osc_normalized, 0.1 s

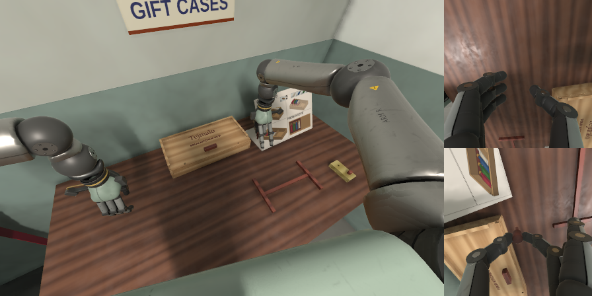R 648 -314 976, -5 -1 -100, -99 -9 5, 12, tips 0 -17 144, 23 88 141, 0 13 146, -23 87 141. L 409 264 1011, 0 -1 -100, 100 0 0, 39, tips 0 30 145, 23 -28 147, 0 -27 147, -23 -28 146. Base. Head -12 50. Camera 132 -16 1540, 63 -13 -77, -21 -98 0

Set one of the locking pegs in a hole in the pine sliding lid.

[0.062, 0.131, -0.030, 0.001, 0.009, 0.061, 0.99, 0.000, 0.000, 0.000, 0.000, 0.000, 0.000, 0.000, 0.000, 0.000, 0.000, 0.000, 0.000, 0.000, 0.000, 0.000, 0.000, 0.000, 0.000, 0.37, 0.000, 0.000, 0.000, 0.000, 0.000, 0.000, 0.000, 0.000, 0.000, 0.000, 0.000, 0.000, 0.000, 0.000, 0.000, 0.000, 0.000]
